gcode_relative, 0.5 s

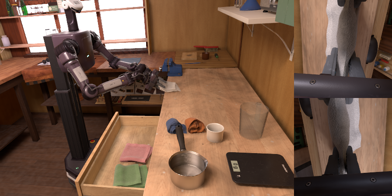R 664 -36 911, 83 13 -54, 54 -1 84, 10. L 667 54 911, 83 -16 -53, -54 1 -84, 18. Base. Camera 770 -1511 1514, -14 90 -42, 99 12 -7

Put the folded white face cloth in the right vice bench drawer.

T1 G91 G1 X-9.7 Y-0.6 Z49.0 A-0.2 B3.7 C0.1 S5.9
T2 G91 G1 X-10.1 Y0.0 Z48.4 A-0.3 B4.0 C0.5 S9.7
